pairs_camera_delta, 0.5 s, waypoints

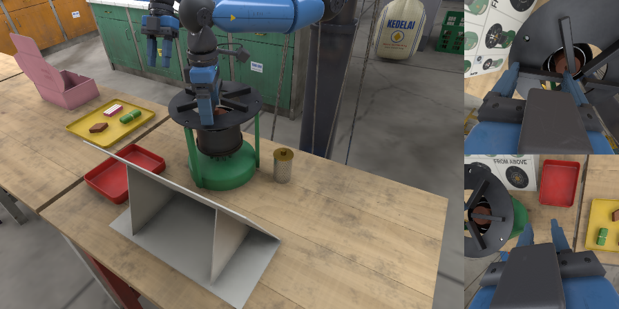R -212 -266 850, -10 97 21, -94 -16 29, 36. L -54 -111 729, 7 76 64, 11 -64 76, 82. Base. Camera 639, -7 -76 -65

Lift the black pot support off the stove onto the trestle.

R: position x=+22 y=+10 z=-7 rotation rx=+0.0 ry=+0.0 rz=+0.0 | L: position x=+33 y=-6 z=-56 rotation rx=+0.0 ry=-7.0 rz=-5.9 grip=-10 | base forward=+0 left=+0 turn_left=+0.0
